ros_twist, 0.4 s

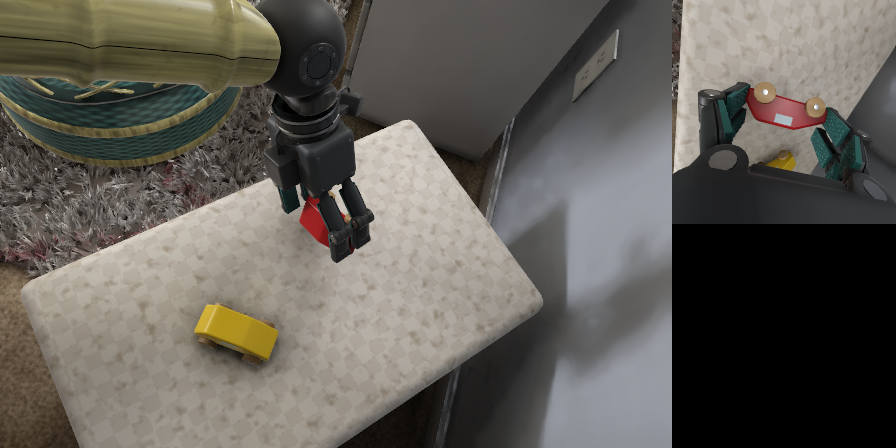R 726 114 514, 35 10 -93, 92 17 36, 89. Camera 919 -65 1054, -30 32 -90, 44 88 17

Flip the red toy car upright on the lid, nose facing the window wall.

twist: {linear: {x: 0.003, y: -0.018, z: 0.001}, angular: {x: -0.67, y: -0.16, z: 0.16}}
gripper: {position: 0.079}
